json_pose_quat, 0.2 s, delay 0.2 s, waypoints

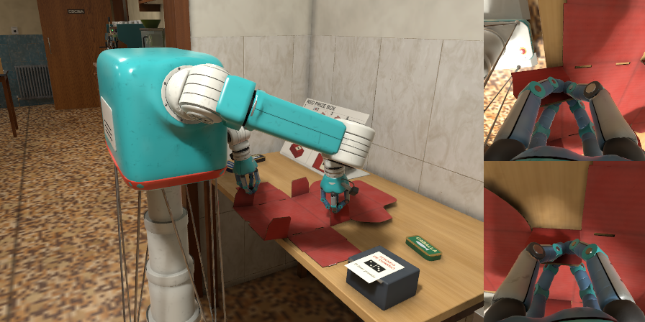R 499 -149 61, 17 5 -98, -70 71 -8, 0, tips 0 -6 122, 7 0 123, 0 8 122, -8 0 122. L 320 86 65, 21 -5 -98, 70 71 11, 0, tips 0 6 122, 8 0 123, 0 -7 122, -7 0 123. Base. Camera -232 -997 607, 41 85 -34, 90 -43 -1
{"right": {"position": [0.499, -0.149, 0.061], "rotation": [0.087, -0.380, 0.921, -0.006], "gripper": 0.000, "thumb": [0.000, -0.006, 0.122], "index": [0.007, 0.000, 0.123], "middle": [0.000, 0.008, 0.122], "ring": [-0.008, 0.000, 0.122]}, "left": {"position": [0.320, 0.086, 0.065], "rotation": [0.109, 0.382, 0.917, 0.016], "gripper": 0.000, "thumb": [0.000, 0.006, 0.122], "index": [0.008, 0.000, 0.123], "middle": [0.000, -0.007, 0.122], "ring": [-0.007, 0.000, 0.123]}, "base": [0.000, 0.000, 0.000]}

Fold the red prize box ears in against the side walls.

{"right": {"position": [0.477, -0.146, 0.062], "rotation": [0.097, -0.380, 0.920, -0.006], "thumb": [0.000, 0.020, 0.100], "index": [-0.032, 0.000, 0.084], "middle": [0.000, -0.026, 0.089], "ring": [0.027, 0.000, 0.089]}, "left": {"position": [0.347, 0.085, 0.059], "rotation": [0.098, 0.382, 0.919, 0.007], "thumb": [0.000, -0.020, 0.100], "index": [-0.029, 0.000, 0.086], "middle": [0.000, 0.029, 0.087], "ring": [0.029, 0.000, 0.087]}}
